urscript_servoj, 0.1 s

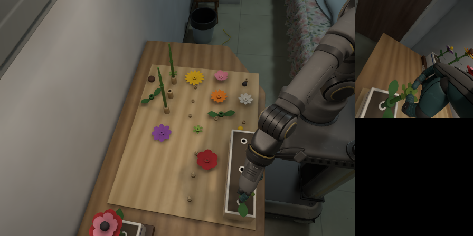R joints -11 8 43 109 5 30 -14, 314 381 211, -4 0 -100, 46 89 -2, 6, tips 15 25 91, 15 50 92, 6 38 53. Torso joints 573. Base. Camera 411 587 878, 16 -51 -85, -98 -18 -7
servoj([-0.1942, 0.1441, 0.7471, 1.8973, 0.0852, 0.5227, -0.2399])
rq_move(234)
set_thumb([0.015, 0.025, 0.091])
set_index([0.015, 0.050, 0.092])
set_middle([0.006, 0.038, 0.053])
set_torso([0.573])
set_base([0.000, 0.000, 0.0000])

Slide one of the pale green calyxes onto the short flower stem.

servoj([-0.2085, 0.1733, 0.7369, 1.9284, 0.0584, 0.4681, -0.2273])
rq_move(255)
set_thumb([0.015, 0.030, 0.088])
set_index([0.015, 0.046, 0.090])
set_middle([0.006, 0.038, 0.052])
